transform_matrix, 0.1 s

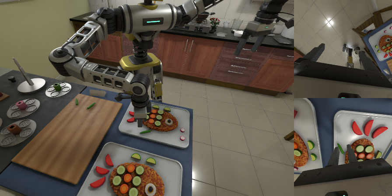R 447 -212 874, 1 0 -100, -93 37 0, 25. L 439 322 1122, 0 0 -100, 0 -100 0, 110. Base. Camera 776 -356 1357, -65 34 -68, 42 90 5
right matrix: -0.367 -0.930 0.006 0.447 -0.930 0.367 0.002 -0.212 -0.004 -0.005 -1.000 0.874; gripper: 0.025
left matrix: 1.000 0.000 0.000 0.439 0.000 -1.000 -0.001 0.322 0.000 0.001 -1.000 1.122; gripper: 0.110
base: 0.000 0.000 0.000

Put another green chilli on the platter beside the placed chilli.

right matrix: -0.493 -0.870 -0.001 0.410 -0.870 0.493 0.000 -0.244 0.001 0.001 -1.000 0.883
left matrix: 1.000 0.000 0.000 0.439 0.000 -1.000 0.000 0.322 0.000 0.000 -1.000 1.122
